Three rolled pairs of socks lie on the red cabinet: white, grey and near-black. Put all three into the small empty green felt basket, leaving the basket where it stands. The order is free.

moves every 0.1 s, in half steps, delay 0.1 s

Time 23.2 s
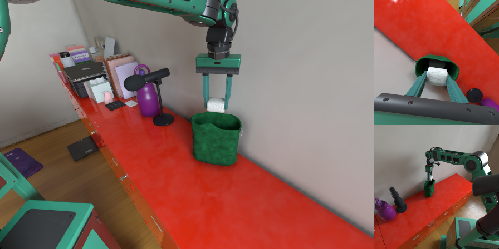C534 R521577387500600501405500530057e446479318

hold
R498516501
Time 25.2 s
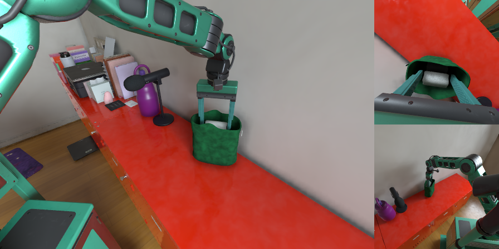C534 R521596387500600500404500529092e450485323

R477382479
R461382466500500500500
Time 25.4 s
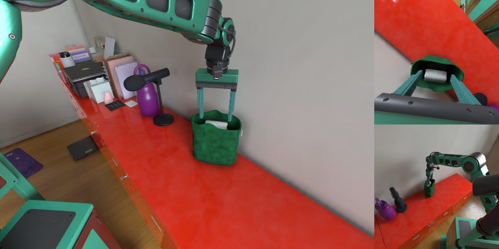C534 R520585386501600500405501530092e447482320

R448392449
R439408442
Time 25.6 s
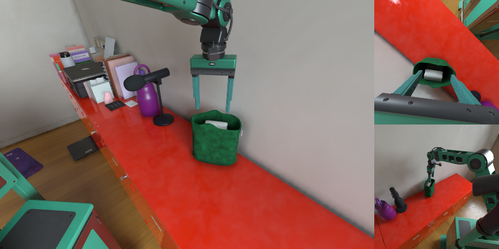C534 R517576383501600500405501530092e442475316

R440440444
R448466449
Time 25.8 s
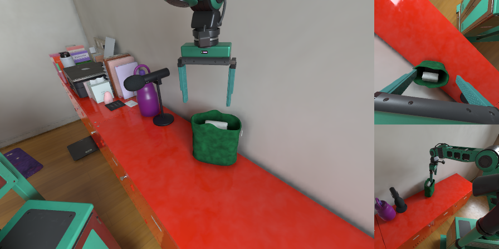C534 R509564376501600501405500530128e436468309

R466488468
R481496484
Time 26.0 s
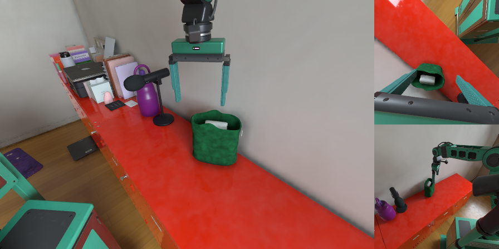C534 R505562371501600501405500530128e430463304

R491500493
hold
